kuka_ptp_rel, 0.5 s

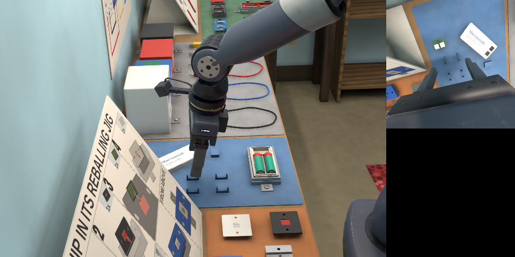R joints 12 22 101 -1 46 -20, 467 -87 74, 19 -5 -98, 14 -99 7, 72. Torso joints 399. Camera 349 830 695, 11 -85 -51, -99 -11 -4

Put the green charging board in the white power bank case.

PTP_REL {A1 -3.68, A2 13.06, A3 -14.24, A4 0.37, A5 10.37, A6 2.90}
